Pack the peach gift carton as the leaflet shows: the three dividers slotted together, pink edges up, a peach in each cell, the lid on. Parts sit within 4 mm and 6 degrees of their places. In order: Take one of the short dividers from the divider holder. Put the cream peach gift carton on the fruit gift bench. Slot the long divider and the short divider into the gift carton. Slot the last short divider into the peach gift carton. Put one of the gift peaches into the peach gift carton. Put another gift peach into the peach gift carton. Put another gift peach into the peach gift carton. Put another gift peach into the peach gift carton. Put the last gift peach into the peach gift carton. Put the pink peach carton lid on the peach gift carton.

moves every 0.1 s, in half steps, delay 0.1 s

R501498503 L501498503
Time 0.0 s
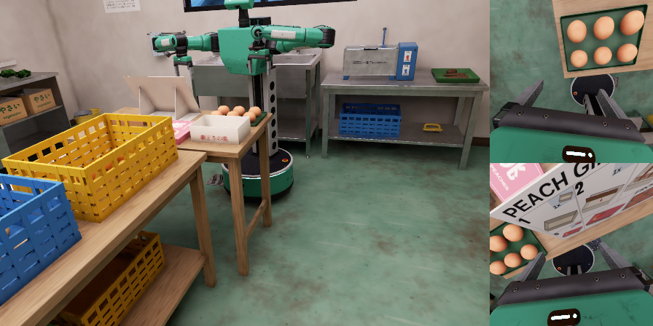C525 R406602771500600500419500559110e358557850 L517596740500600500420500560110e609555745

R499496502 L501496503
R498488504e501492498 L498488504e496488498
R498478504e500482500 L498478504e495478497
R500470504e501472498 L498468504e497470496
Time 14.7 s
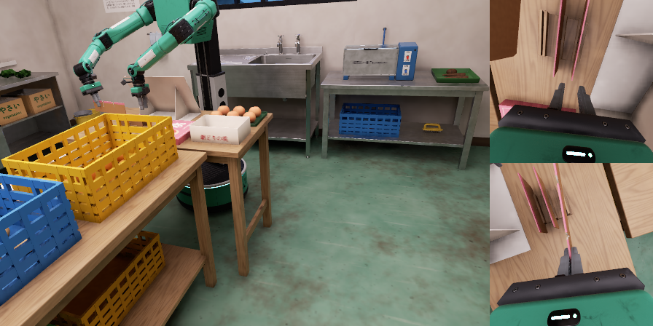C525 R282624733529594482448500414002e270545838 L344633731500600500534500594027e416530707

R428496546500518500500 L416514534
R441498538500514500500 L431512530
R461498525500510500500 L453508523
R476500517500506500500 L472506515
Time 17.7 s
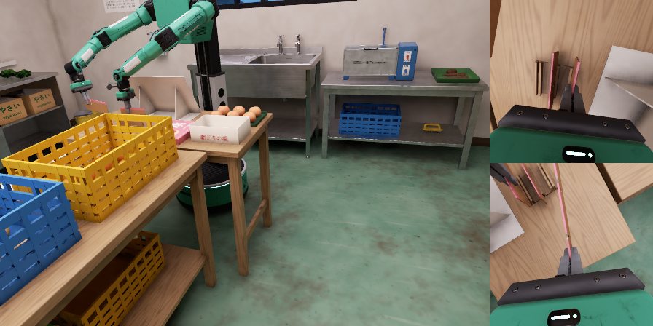C525 R265623743527594478437500422002e266544847 L323634738499600500534500594002e402533714

L500452504
L500470504
L500488504
hold
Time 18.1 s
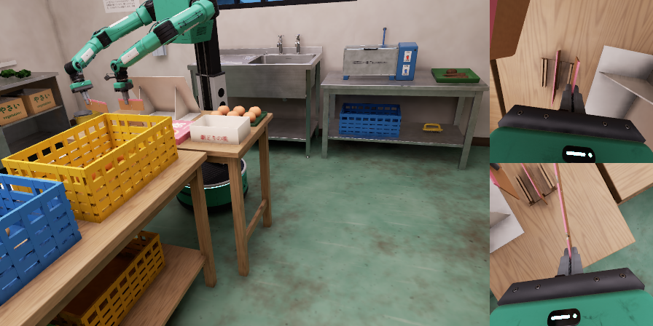C525 R265623743527594478437500422002e266544847 L323625738500600500535500594002e402528713

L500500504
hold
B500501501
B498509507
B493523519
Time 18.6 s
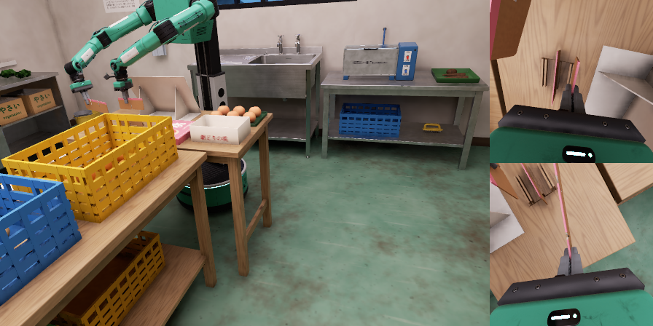C525 R265624742527594478437500422002e267544845 L324624738500600500534500594002e405528712

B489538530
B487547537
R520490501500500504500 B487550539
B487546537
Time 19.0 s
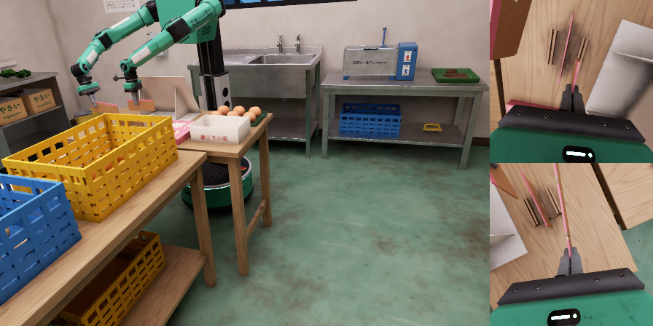C525 R292624722529594481445500417002e285543824 L351625723500600500525500597002e439528704

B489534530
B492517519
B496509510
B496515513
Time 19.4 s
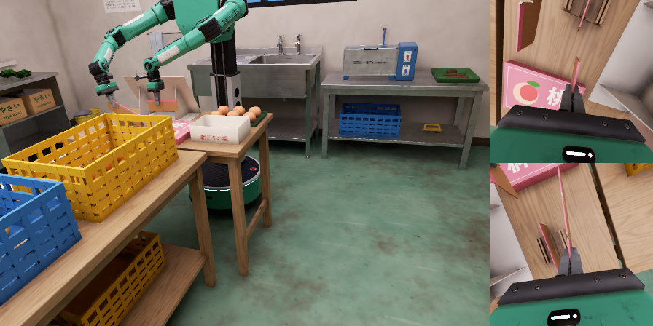C525 R316622708529594483451499413002e298544811 L375624714499600500518500598002e455529703

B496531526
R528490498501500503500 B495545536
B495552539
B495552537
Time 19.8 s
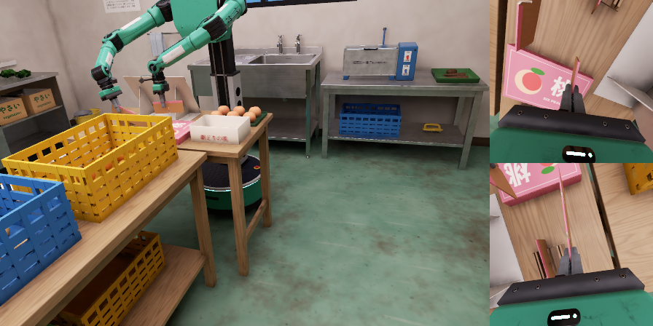C525 R337625693532594486458501409002e316543792 L394625703501600500509500600002e488527698

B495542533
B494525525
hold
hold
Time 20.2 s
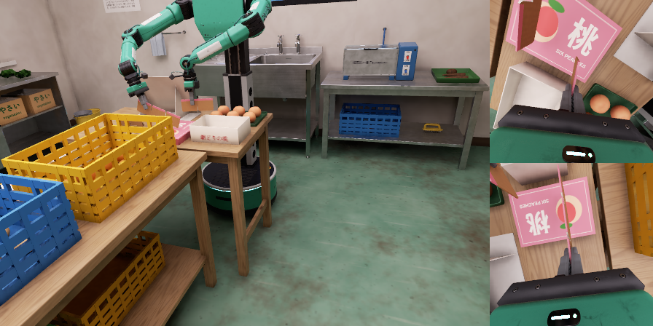C525 R369622682531594488466499406002e336544776 L425623696499600500501500600002e506530698

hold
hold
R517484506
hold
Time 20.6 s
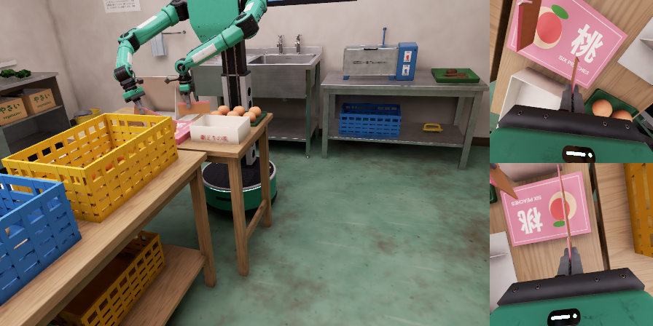C525 R365624680532594488466500406002e334544776 L421625695500600500501500600002e507529697

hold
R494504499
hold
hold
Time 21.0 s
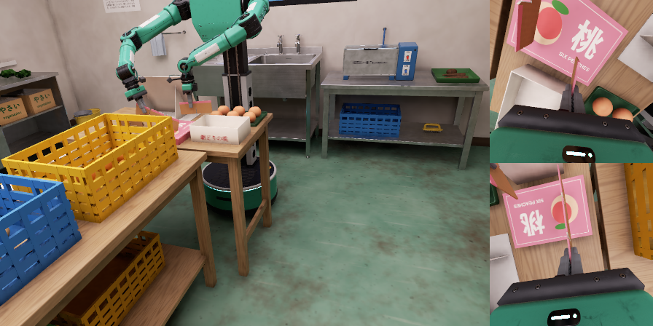C525 R366624680532594489466500406002e335544775 L422625695500600500501500600002e506529697

R521496504 L516496504500494500500
R542496501 L533498501500486500500
R569500496 L549498500499478502500
R586500494 L563498500500472500500
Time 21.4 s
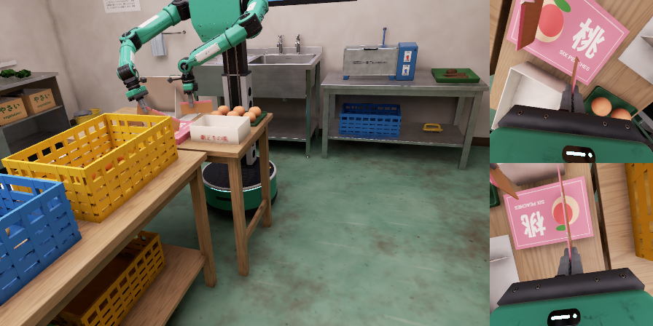C525 R371624680532594488466500406002e337545774 L426625695500600500494500600002e512529696

R599500494 L573498501500468500500
R603500496 L578498501500464500500e564492496
R606500495 L577498503500464500500
R606500495 L576496500500464500500
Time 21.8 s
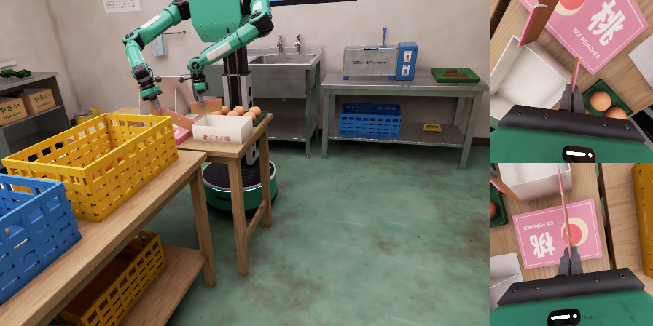C525 R392625678532594488465500406002e343547768 L441625695500600500470500595002e527527695

R606500495500498500500 L576498500500464500500
R605502496 L575498502501464498500
R605502496 L575498502501464498500e563492509
R603500496 L575496502500464500500e563492512
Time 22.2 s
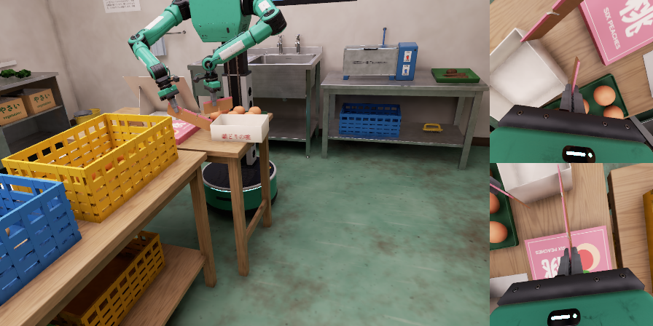C525 R414625676532594489466500406002e354549761 L457624694500600500445500584002e542526697

R601500495 L575496502500464500500e568494516
R598500496 L575498502500464500500e566498520
R586500498 L575498502500464500500e565494522
R568500498498498499500 L575498502500466500500
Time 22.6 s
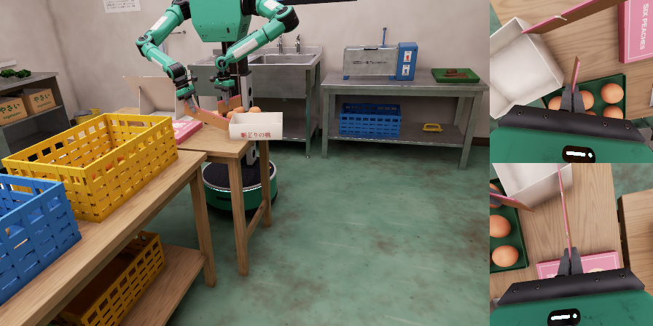C525 R436626674532594489466501406002e367550754 L473624694500600500425500566002e558525701

R545498500 L573498501501466498500
R526498502 L570498504501466498500
R511498501 L561496504500470500500
L548496502498476499500
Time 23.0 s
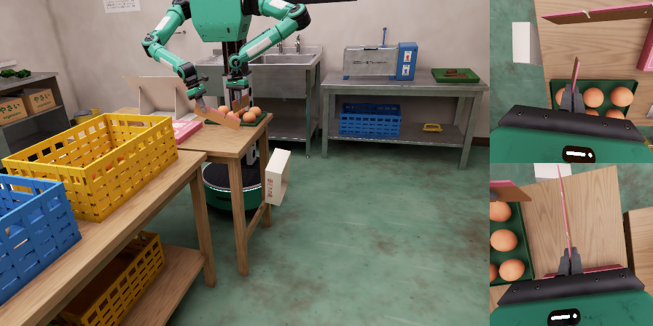C525 R445626674532594489467500406002e372550752 L489624694500600500410500545002e571524707

L535498502498482499500
L521498502500488500500
hold
R498498504500502500500 L501498503
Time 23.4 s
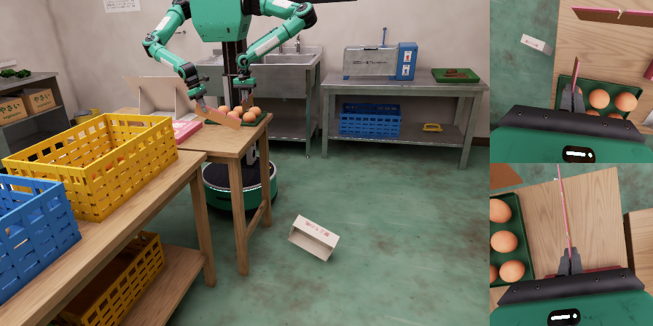C525 R445626674532594489467500406002e372550752 L496624693500600500406500534002e576523710

hold
hold
hold
hold
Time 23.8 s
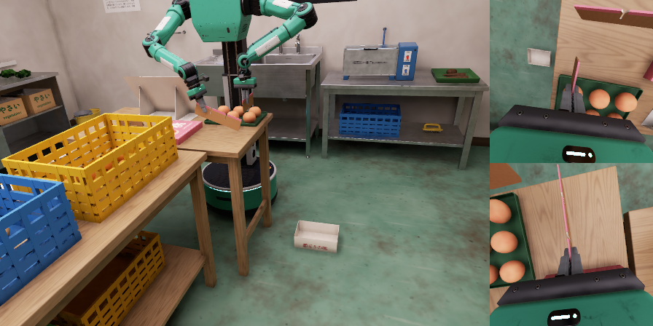C525 R445626674532594488466500406002e372550752 L496624693500600500406500534002e576523710

R499496502 L502496501
R499494502 L502494501e496492496
hold
hold
hold
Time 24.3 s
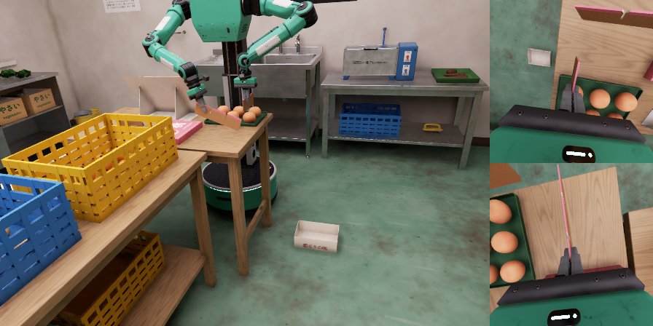C525 R445626674532594488466500406002e372550752 L496623693500600500406500534002e576522710

hold
R491496504498500495500
R482492504496500489500
R470488507494498481500
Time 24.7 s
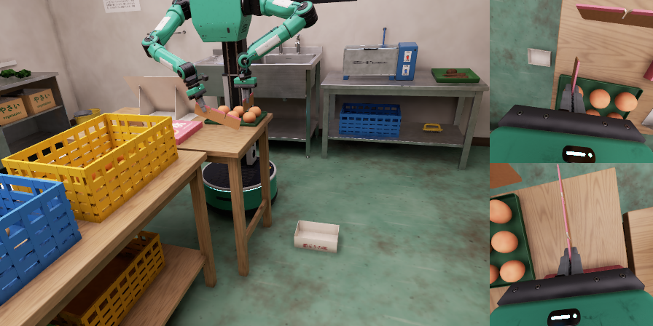C525 R444625674536593487466500406002e369551754 L497624693500600500406500534002e576522710

R462486508492498476500
R460486509492500476500
R466486505493500479500
R478490504494500486500
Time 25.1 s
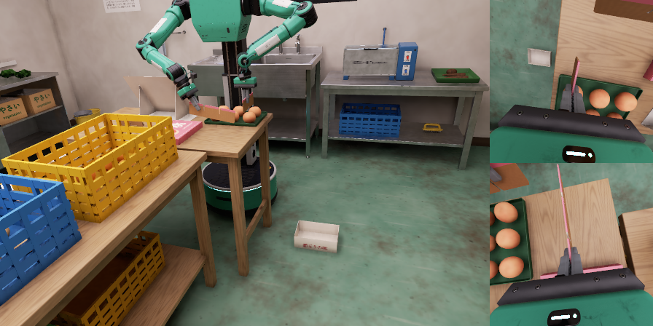C525 R436622675550585483467500406002e359555761 L496623693500600500406500534002e576522710

R487492504496500491500
R494496504
R496498503
hold
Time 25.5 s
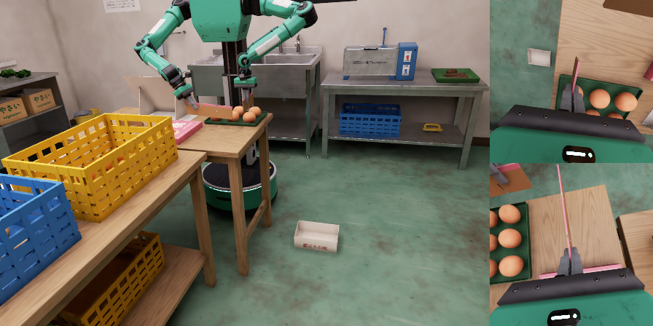C525 R434622675554582481467500406002e357556763 L496624693500600500406500534002e576522710

hold
hold
B500496500
B500484500
B500468500
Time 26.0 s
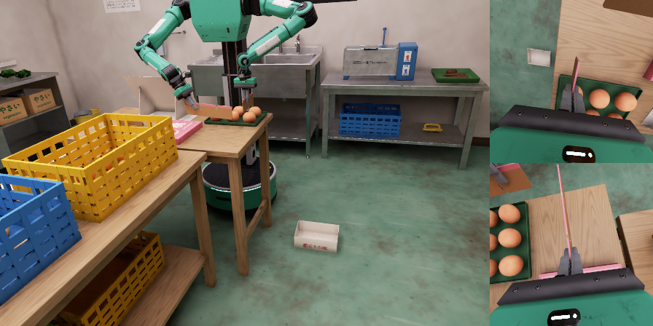C525 R433622675553583481467500406002e354556764 L495624694499600500406499534002e573522711

B500455500
L488494505499500497500 B500450500
B499452499
B498464498
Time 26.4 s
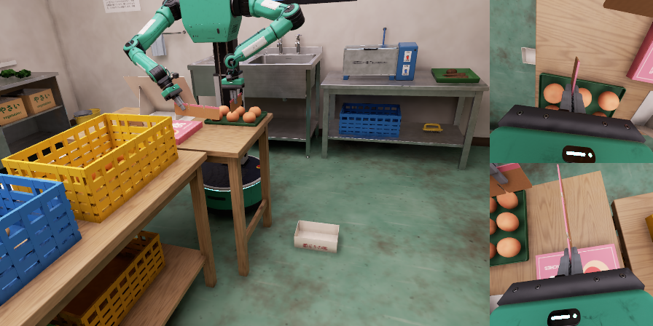C525 R412622681554582481467500406002e333556772 L474624699501600500406500534002e554522716

R509492509500500500500 B498480498
L513504500
hold
hold
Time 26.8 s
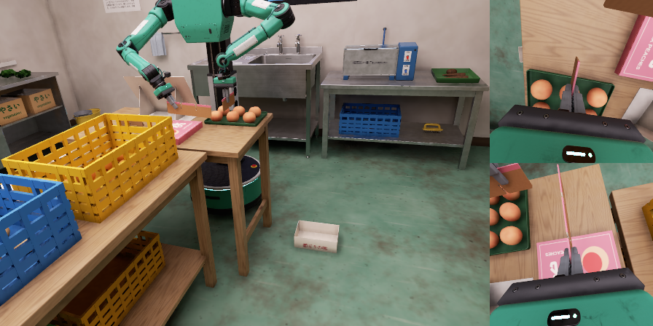C525 R409622683554582482467500406002e329556773 L471624702500600500406500534002e550522719

hold
R484498510
hold
hold
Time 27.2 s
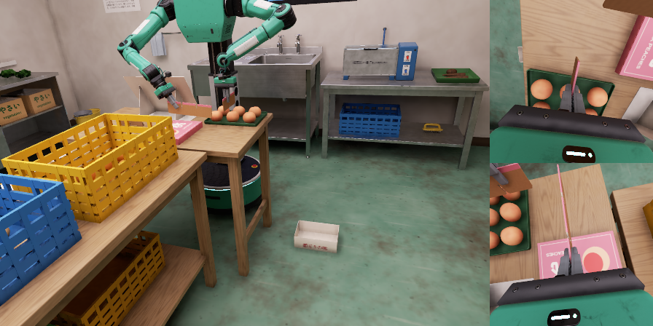C525 R407621684554582481467500406002e328556775 L470623703500600500406500534002e549522718

hold
hold
R496498507
R479500512
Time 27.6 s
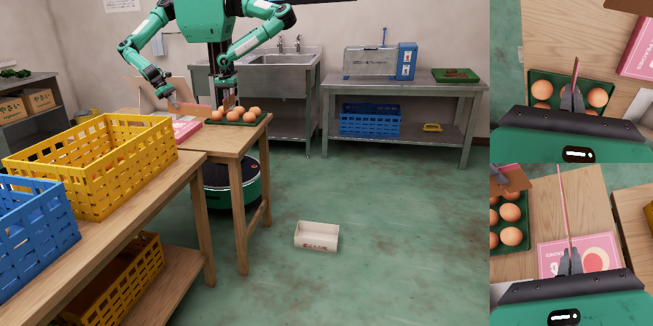C525 R408621684554582481467500406002e328556774 L471623702500600500406500534002e550522719

R459504515499500497500
R434506525
R414508533499500497500 L498498504
R402508538499500497500
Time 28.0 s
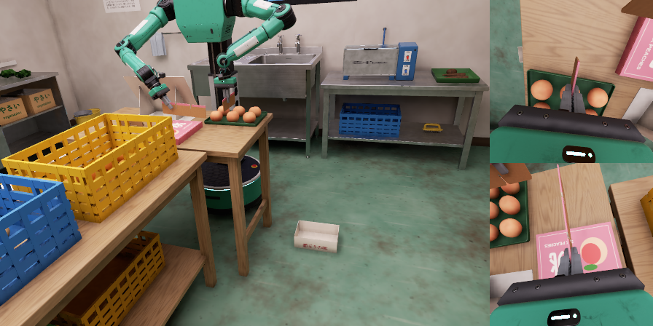C525 R395623689555581481467500406002e320556782 L470623702500600500406500534002e550522718

R402510538498500495500
R402510536
R401510538499500497500
R401508538499500497500
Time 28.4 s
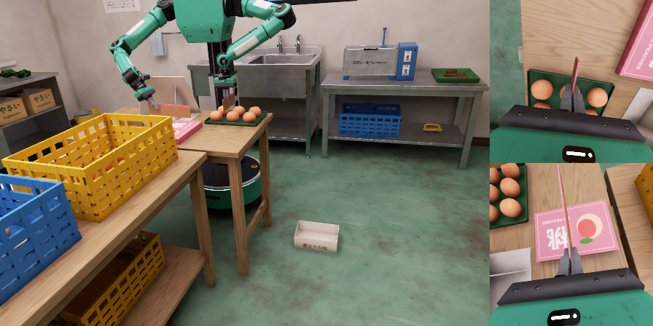C525 R374625696557580480467500406002e309556794 L470623702500600500406500534002e550522719

R401510538499500497500
R401510538499500497500
R401510538497500496500
R401510538498500495500
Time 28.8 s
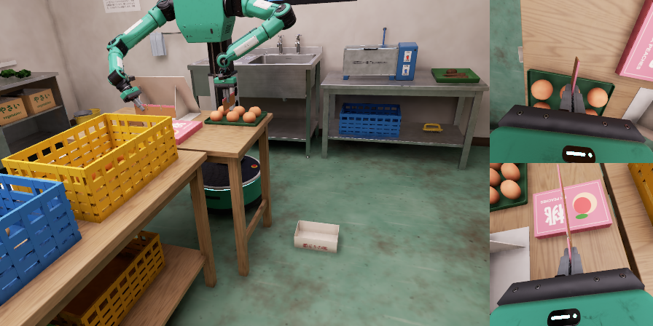C525 R352627704559578479467500406002e301555806 L470623702500600500406500534002e550522719

R399510537
R401510538499500497500
R402508536499500497500
R402510536499500497500
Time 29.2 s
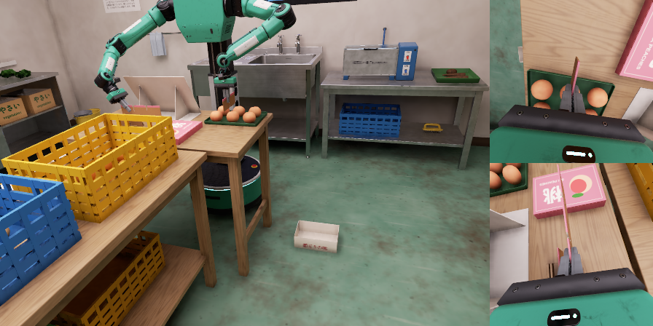C525 R331629711561576478467500406002e297554814 L470623702500600500406500534002e550522719

R402510536499500497500
R411510534499500497500
R426506528
R449506521498500499500
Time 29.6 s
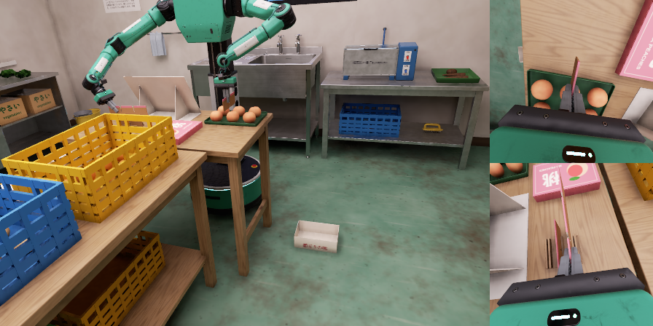C525 R312631718562575478467500406002e295553817 L470623702500600500406500534002e550522719

R468504515
R485502508
R496500504
hold
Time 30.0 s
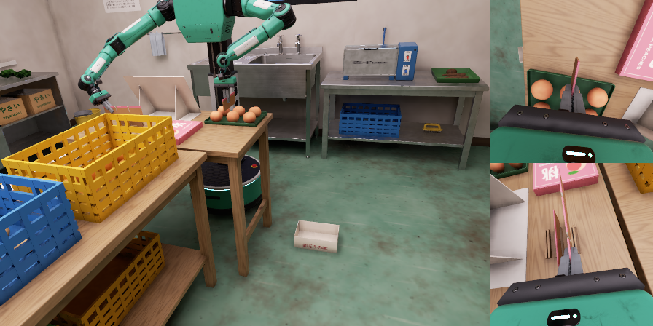C525 R308631720562575478467499406002e295553818 L470623702500600500406500534002e550522719

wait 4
R498502504
hold
R498502504
hold
hold
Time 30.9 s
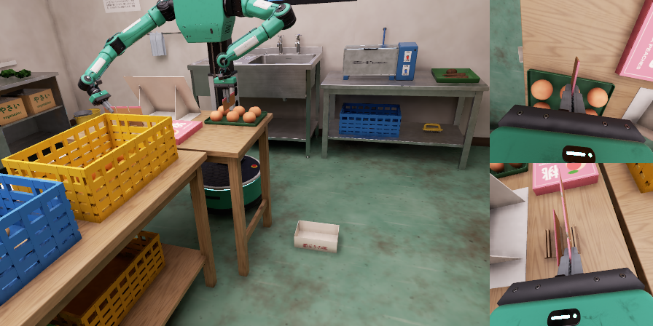C525 R308631720562575478467499406002e295553818 L470623702500600500406500534002e550522719

R499516502
R499534502
R500546500
R498548499500500500500
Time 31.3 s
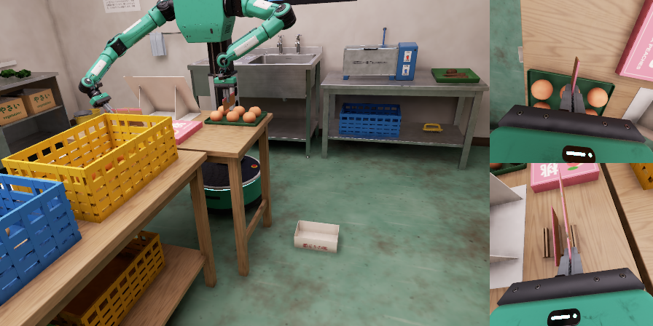C525 R307637719562575478467499406002e298556815 L470623702500600500406500534002e550522719

R498540499
R497528501
R498514504500500500500
hold
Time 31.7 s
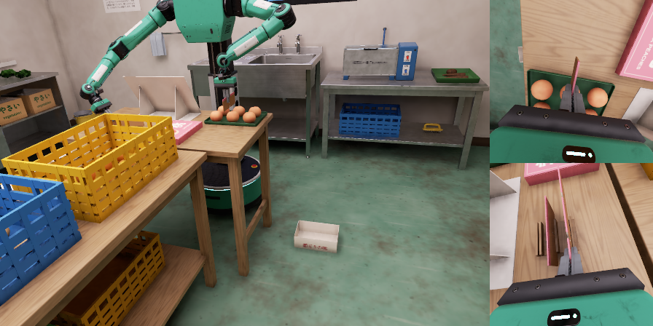C525 R307644719563575478467500406002e302559811 L470623702500600500406500534002e550522719

hold
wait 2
R499506502
R499510502
R501512503
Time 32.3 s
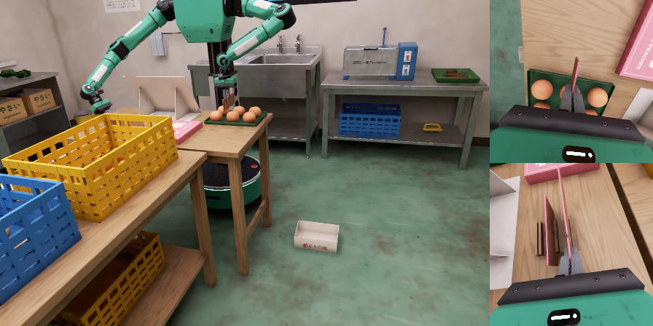C525 R307645719563575478467500406002e303560810 L470623702500600500406500534002e550522719

R501510503
R501506503
R500502504
hold
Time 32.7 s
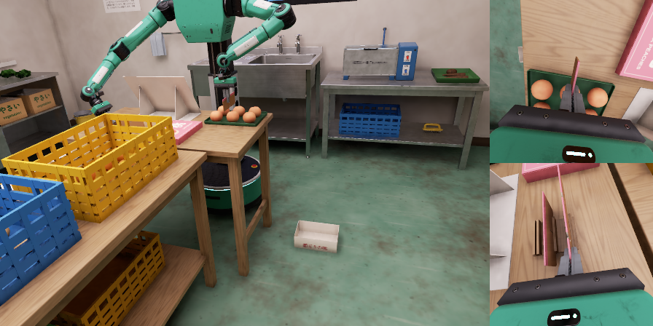C525 R307647718563575478467500406002e303561809 L470623702500600500406500534002e550522719

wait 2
R500504504500498500500
R500508504
R503508504502500505500
R503508504503500508500
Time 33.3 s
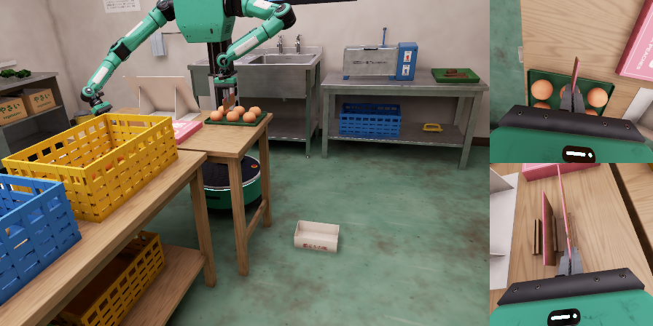C525 R307648718563575479468500405002e304561808 L470623702500600500406500534002e550522719

R503506504503500508500
R501506503
R500504504501498503500
hold
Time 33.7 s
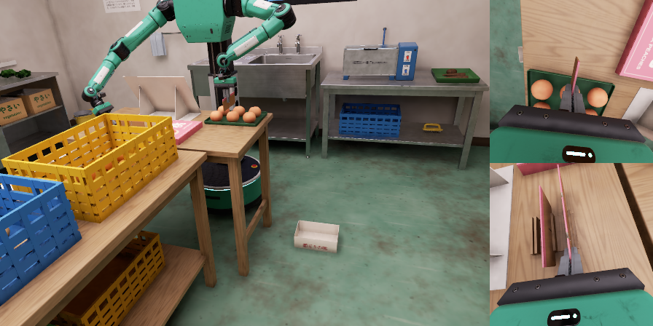C525 R308649718559578480468500405002e304561808 L470623702500600500406500534002e550522719

hold
hold
hold
R500502504501500503515
hold
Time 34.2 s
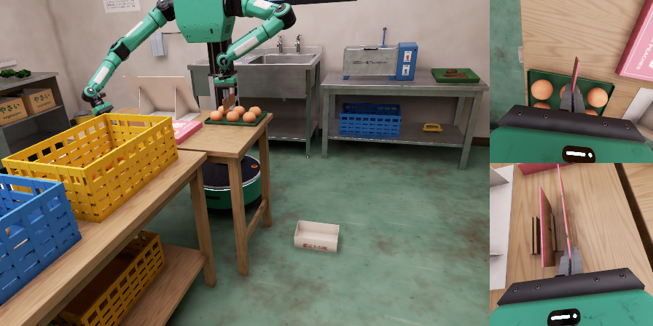C525 R308649718559578480468500405002e304561808 L470623702500600500406500534002e550522719

hold
R501498503500500500500
R498488504
R496474504
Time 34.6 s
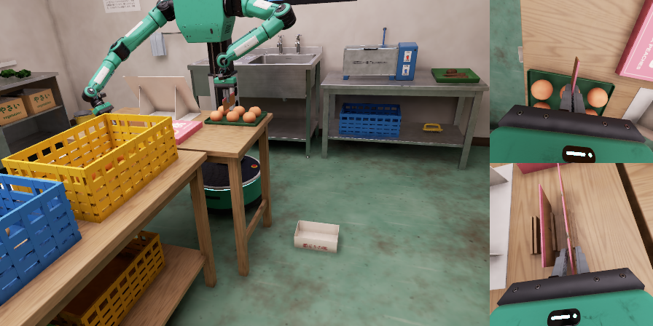C525 R308648719559578480468500405017e303560809 L470623702500600500406500534002e550522719

R493452505
R490430506499500502500
R501426503502500510523
R524438496507500521500
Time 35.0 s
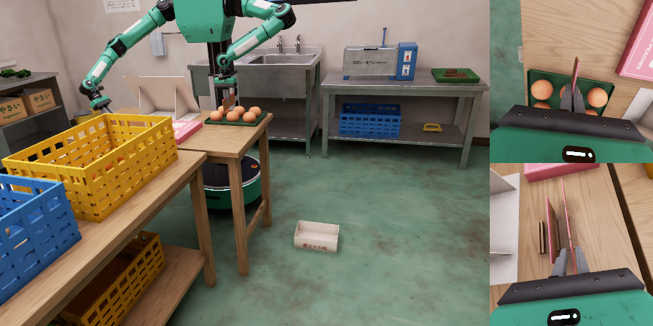C525 R307636719556581480468499405029e296553815 L470623702500600500406500534002e550522719

R545452491510500530500
R551460488511500532500
R552464486513500533500
R551466488512500535500
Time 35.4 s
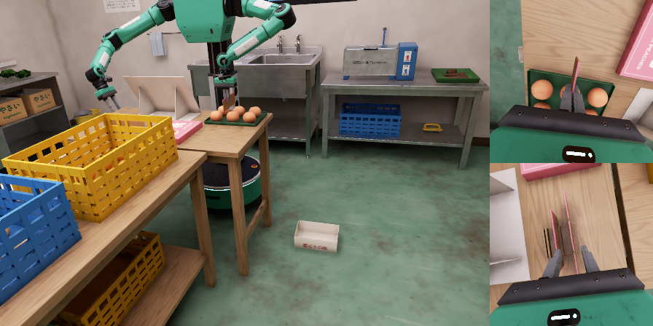C525 R317626716535593488468500405040e292544813 L470623702500600500406500534002e550522719

R551466488512500535500
R550466489511502532500
R546468489510502530500
R538474490509500527500
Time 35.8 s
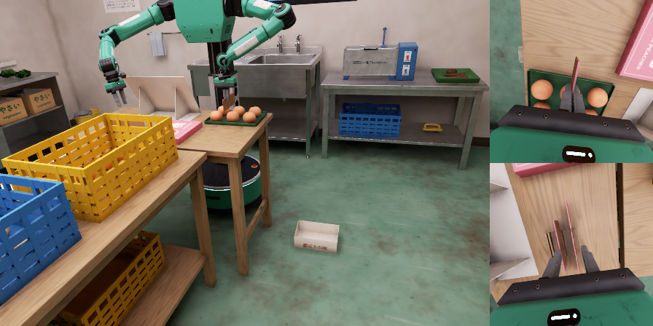C525 R328619713511599495467499406040e294539804 L470623702500600500406500534002e550522719

R530480495508500520500
R519486498504500513500
R509492500503500508500
hold
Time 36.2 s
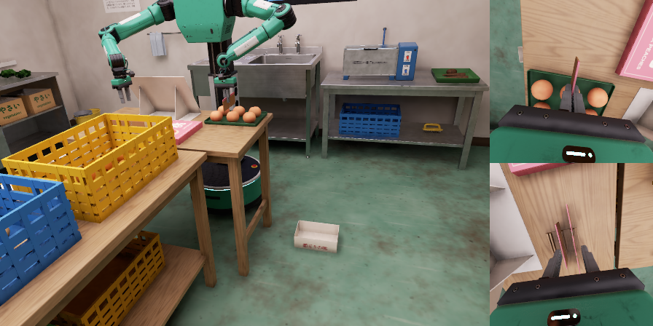C525 R333615711500600500467500406040e297537798 L470623702500600500406500534002e550522719

hold
hold
hold
B498505500
B495515500
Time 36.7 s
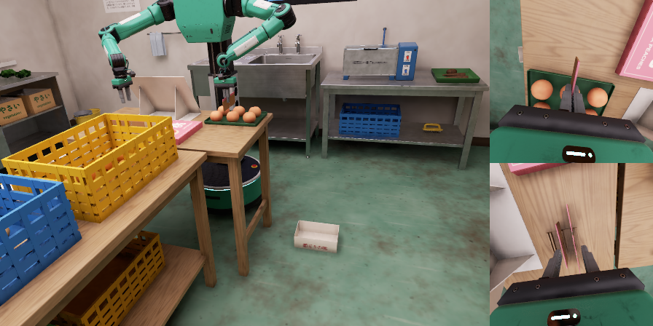C525 R333616711500600500467500406040e297537797 L470623702500600500406500534002e551522719

B491526499
B488535499
B486544500
B484551501
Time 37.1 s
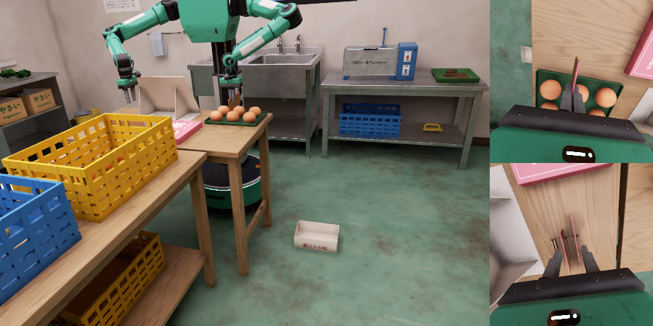C525 R346616710500600500466500406040e312537799 L483624701500600500406500534002e566522719

B483558500
B481561502
B480563501
B480563501
